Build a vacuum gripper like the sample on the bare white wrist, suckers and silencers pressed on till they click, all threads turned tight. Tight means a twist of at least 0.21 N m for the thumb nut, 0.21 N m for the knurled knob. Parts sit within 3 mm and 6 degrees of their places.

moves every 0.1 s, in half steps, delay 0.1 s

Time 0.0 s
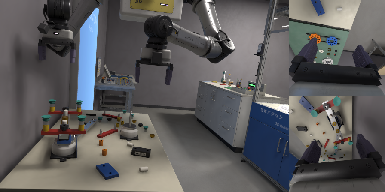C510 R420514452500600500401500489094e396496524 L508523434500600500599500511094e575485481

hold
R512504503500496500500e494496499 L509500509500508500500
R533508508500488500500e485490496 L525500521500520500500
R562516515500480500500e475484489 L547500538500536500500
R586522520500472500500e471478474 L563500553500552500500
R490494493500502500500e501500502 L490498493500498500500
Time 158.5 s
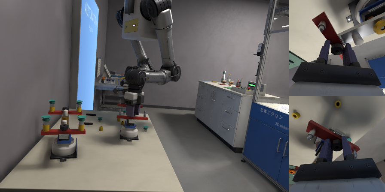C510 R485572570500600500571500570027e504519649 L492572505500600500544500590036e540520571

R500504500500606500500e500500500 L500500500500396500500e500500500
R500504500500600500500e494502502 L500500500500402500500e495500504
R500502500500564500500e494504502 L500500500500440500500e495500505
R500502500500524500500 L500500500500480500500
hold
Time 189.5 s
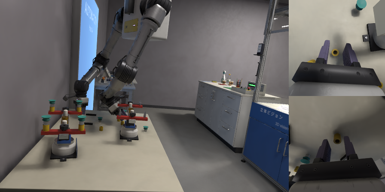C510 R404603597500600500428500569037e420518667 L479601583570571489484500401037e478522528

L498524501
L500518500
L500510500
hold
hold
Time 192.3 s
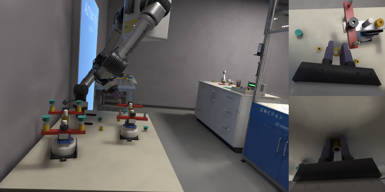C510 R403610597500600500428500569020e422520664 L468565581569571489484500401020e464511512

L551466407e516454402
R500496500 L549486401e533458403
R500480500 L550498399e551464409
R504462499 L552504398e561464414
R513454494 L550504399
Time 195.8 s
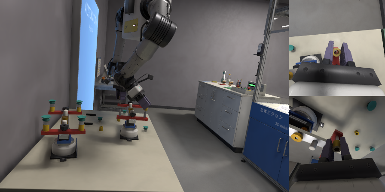C510 R470568568500600500428500569020e449529647 L510561506569571489484500401020e510476457

R500508500 L498516501
L500518500
L500516500
L500514500
hold
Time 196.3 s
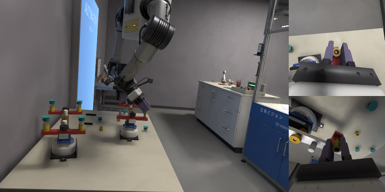C510 R470569568500600500428500569020e449529647 L510565506570571489484500401020e509478458

L500504500
hold
L500500500
R500502500
R500512500
R500520500
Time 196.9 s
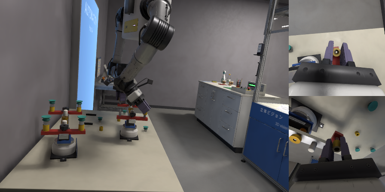C510 R470569568500600500428500569020e449529647 L510566506569571489484500401020e509479458

R500520500
R500516500500500500513
hold
R500502500
hold
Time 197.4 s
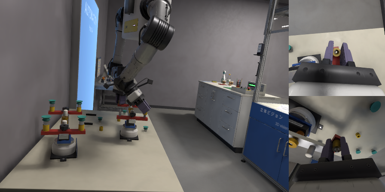C510 R470573568500600500428500569024e450529647 L510566506569571489484500401020e509479458

R500498500
R500480500e491500496
R500458500500500500505
R498448501
R500452506
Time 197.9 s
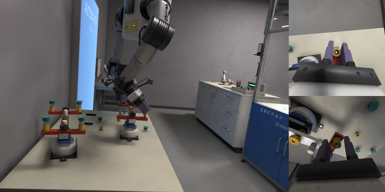C510 R470569568500600500428500569038e448529646 L510566506569571489484500401020e509479458

R498474532
R497500563
R493520587
R491532594
R494548589e482480590
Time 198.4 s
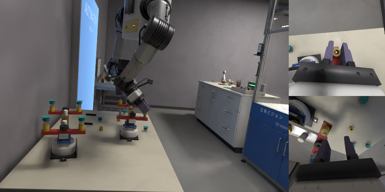C510 R469564580500600500428500569038e447528658 L510566506569571489485500401020e509479458

R495564578
R494580562
R497592542
R498598523
R499598511
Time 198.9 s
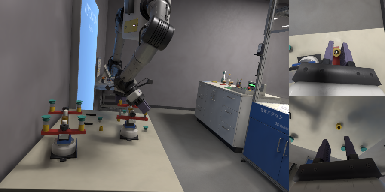C510 R468583599500600500428500569038e445524676 L510566506569571489484500401020e509479458

R499582504e503506482
R501560502
R498534499
R501516498
R500506500
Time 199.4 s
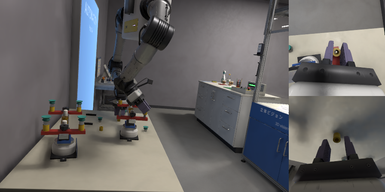C510 R468603600500600500428500569038e446525673 L510566506569571489484500401020e509479458

hold
hold
hold
R500512500
R498524501 L500502500
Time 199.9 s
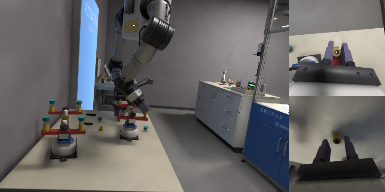C510 R468604600500600500428500569038e447525673 L510566506569571489484500401020e509479458

R498528499 L500510500
R499524498 L500520500
R500516500 L500520500
R500508500 L500516500
hold
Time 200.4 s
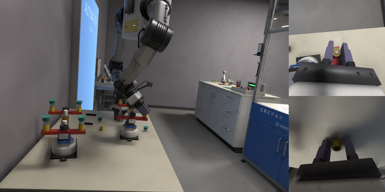C510 R468610600500600500428500569038e448526670 L510569506570571489484500401020e508481459

hold
R500500500500500500462 L500502500500500500513
hold
hold
hold
hold
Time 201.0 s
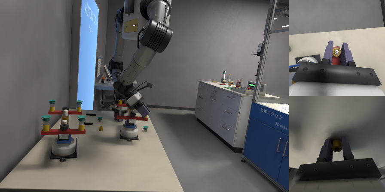C510 R468610600500600500428500569022e448526670 L510570506570571489485500401026e508481460

hold
R500498500 L500496500
R502484501 L500476500
R507466502 L498456501500500500505
R519440503e498494521 L498448501
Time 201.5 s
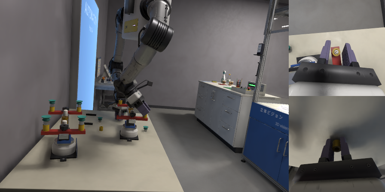C510 R468608601500600500428500569020e448526671 L510566506570571489484500401033e509480459

R533416505e503492526 L493454504501500504500
R544406508e512492528 L467478524501500512500
R548402509e519494524 L438504544501500518500
R545402512e522498519 L417520559504500522500
R547402512e525498514 L412528562505500526500
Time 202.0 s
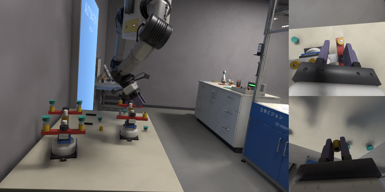C510 R479581603500600500428500569020e451524679 L498561515560579490484500401038e504480459

R548404509e529500506 L410532563504500528500
R543412507 L410534563503500526500
R533434505 L408534565505500526500
R522458504 L408534563506500527500
R511480501 L410536563506500527500e448534544
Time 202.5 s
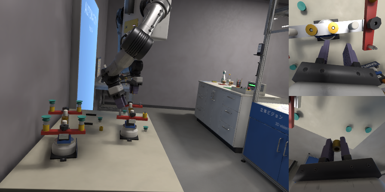C510 R488561605500600500428500569020e457524680 L475569530541591493484500401038e491489467

L413540560504500528500e449534548
L418554556504500530500e460536551
L429570549504500530500
L444586538504500528500
L459596526506500527500
